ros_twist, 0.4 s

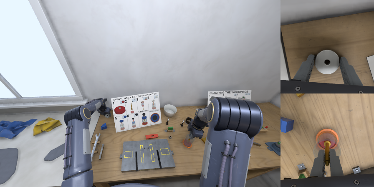R 449 -332 107, 0 0 -100, -99 14 0, 9. L 680 383 18, 25 -3 -97, -11 -99 0, 50. Base. Camera 62 7 749, 81 6 -58, 7 -100 0

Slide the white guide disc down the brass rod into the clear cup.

right_twist: {linear: {x: 0.000, y: 0.000, z: 0.000}, angular: {x: 0.00, y: 0.00, z: 0.00}}
right_gripper: {position: 0.000}
left_twist: {linear: {x: -0.001, y: 0.000, z: 0.000}, angular: {x: 0.00, y: -0.02, z: 0.00}}
left_gripper: {position: 0.037}
cmd_vel: {linear: {x: 0.000, y: 0.000}, angular: {z: 0.000}}
